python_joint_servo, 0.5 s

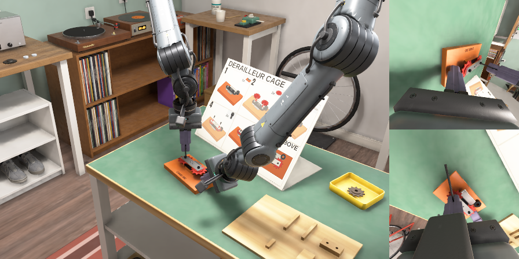R joints 59 8 -123 73 -46 -20 -87, 341 -52 924, 0 0 -100, -90 44 0, 3. L joints 36 24 -107 53 -7 25 -61, 337 65 873, 0 -74 -67, 0 -67 74, 0. Torso joints 751. Base. Camera 830 819 1539, -45 -75 -49, -86 51 0
right.servo_j([1.022, 0.132, -2.153, 1.271, -0.798, -0.342, -1.516])
right.gripper.move(0.003)
left.servo_j([0.623, 0.417, -1.872, 0.930, -0.117, 0.441, -1.069])
left.gripper.move(0.000)
torso.move(0.751)
base.move(0.000, 0.000, 0.000)

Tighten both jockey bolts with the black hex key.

right.servo_j([0.985, 0.151, -2.093, 1.262, -0.822, -0.380, -1.364])
right.gripper.move(0.000)
left.servo_j([0.618, 0.408, -1.872, 0.913, -0.115, 0.449, -1.070])
